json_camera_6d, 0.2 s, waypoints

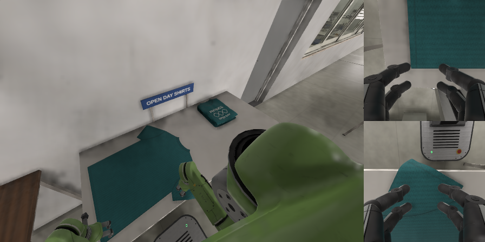R 30 404 734, 0 69 72, -82 41 -40, 47, tips 18 -32 147, 18 31 147, -18 31 147, -18 -32 147. L -384 554 580, 0 70 72, 82 -41 39, 48, tips 18 32 146, 18 -32 146, -18 -32 146, -18 31 146. Base. Head -34 46. Camera 1679, 0 -70 -72
{"right": {"position": [0.030, 0.404, 0.734], "rotation": [0.573, 0.590, -0.570, -0.820, 0.412, -0.398], "gripper": 0.047, "thumb": [0.018, -0.032, 0.147], "index": [0.018, 0.031, 0.147], "middle": [-0.018, 0.031, 0.147], "ring": [-0.018, -0.032, 0.147]}, "left": {"position": [-0.384, 0.554, 0.580], "rotation": [-0.566, -0.592, 0.574, 0.824, -0.406, 0.394], "gripper": 0.048, "thumb": [0.018, 0.032, 0.146], "index": [0.018, -0.032, 0.146], "middle": [-0.018, -0.032, 0.146], "ring": [-0.018, 0.031, 0.146]}, "base": [0.000, 0.000, 0.000], "head": [-0.601, 0.799]}

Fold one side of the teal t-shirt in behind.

{"right": {"position": [0.043, 0.424, 0.725], "rotation": [0.566, 0.590, -0.576, -0.825, 0.405, -0.395], "gripper": 0.048, "thumb": [0.018, -0.032, 0.147], "index": [0.018, 0.031, 0.146], "middle": [-0.018, 0.031, 0.146], "ring": [-0.018, -0.031, 0.146]}, "left": {"position": [-0.381, 0.571, 0.580], "rotation": [-0.566, -0.590, 0.576, 0.824, -0.405, 0.396], "gripper": 0.048, "thumb": [0.018, 0.032, 0.147], "index": [0.018, -0.033, 0.147], "middle": [-0.018, -0.033, 0.147], "ring": [-0.018, 0.032, 0.146]}, "base": [0.000, 0.000, 0.000], "head": [-0.597, 0.810]}
